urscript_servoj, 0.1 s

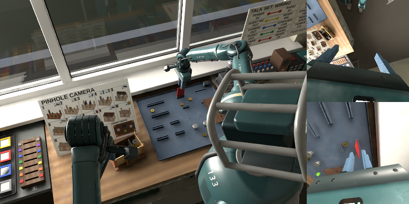R joints 70 84 -104 69 -79 58 -54, 337 -636 111, 1 0 -100, 58 -81 1, 23. L joints 122 34 -79 93 -60 115 -112, 390 147 567, 0 0 -100, 0 100 0, 110. Torso joints 499. Base. Camera 171 393 1226, 19 -60 -77, -96 -28 -2
servoj([1.2266, 1.4666, -1.8069, 1.1992, -1.3778, 1.0139, -0.9368]) # right
rq_move(202) # right
servoj([2.1224, 0.6014, -1.3815, 1.6266, -1.0425, 2.0108, -1.9492]) # left
rq_move(0) # left
set_torso([0.499])
set_base([0.000, 0.000, 0.0000])

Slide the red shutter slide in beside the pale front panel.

servoj([1.1893, 1.4363, -1.8186, 1.1649, -1.3480, 0.9706, -0.9521]) # right
set_base([0.000, 0.000, 0.0002])
